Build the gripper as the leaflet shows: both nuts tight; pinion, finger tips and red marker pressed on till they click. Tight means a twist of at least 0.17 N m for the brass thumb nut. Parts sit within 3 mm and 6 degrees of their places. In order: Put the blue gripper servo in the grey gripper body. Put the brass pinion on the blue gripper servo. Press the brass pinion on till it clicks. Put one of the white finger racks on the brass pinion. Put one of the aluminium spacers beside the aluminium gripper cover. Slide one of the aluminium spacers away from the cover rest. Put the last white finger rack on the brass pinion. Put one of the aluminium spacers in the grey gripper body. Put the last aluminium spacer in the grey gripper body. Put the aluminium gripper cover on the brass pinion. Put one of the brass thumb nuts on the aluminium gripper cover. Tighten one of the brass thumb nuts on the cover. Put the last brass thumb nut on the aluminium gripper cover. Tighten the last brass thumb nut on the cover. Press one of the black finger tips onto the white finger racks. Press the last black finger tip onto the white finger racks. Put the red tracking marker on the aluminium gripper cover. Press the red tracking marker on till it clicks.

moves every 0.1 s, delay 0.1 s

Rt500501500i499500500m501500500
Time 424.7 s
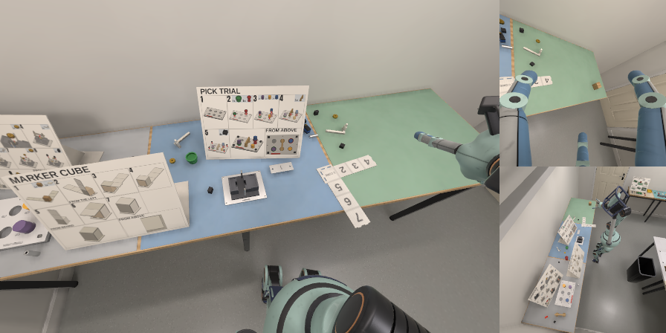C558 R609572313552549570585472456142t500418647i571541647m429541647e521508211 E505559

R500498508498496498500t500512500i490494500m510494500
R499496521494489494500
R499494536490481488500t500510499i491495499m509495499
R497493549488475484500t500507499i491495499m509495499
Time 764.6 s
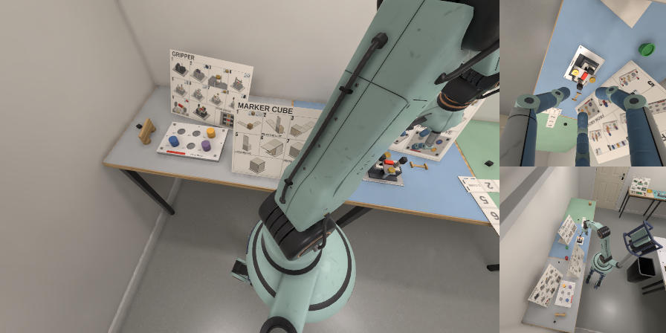C557 R625607350521597513516484597045t500470647i526515647m474515647e542508308 E437557

done
